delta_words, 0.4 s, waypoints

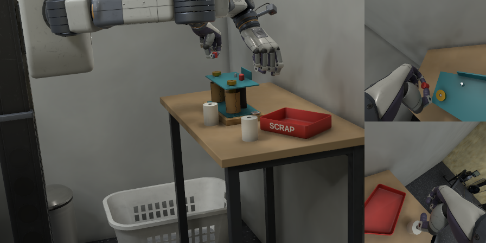R 210 363 1632, 0 100 0, 48 0 -88, 16, tips 17 25 107, 17 69 108, 6 44 75, -10 40 66, -22 39 59. L 78 372 2005, 2 100 2, -48 3 -88, 4, tips 19 -33 106, 18 -59 108, 6 -45 63, -10 -43 56, -22 -41 51. Base. Camera 540, -2 28 96, 100 8 0

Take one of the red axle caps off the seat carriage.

R left 31 away 143 tipaway 0 open 1t500500500i499500500m500500500r500500500l500500500 L left 42 down 80 away 43 tipaway 2 cw 27 tipright 1 close 4t500495498i501507496m500500500r500500500l500500500 B500500500
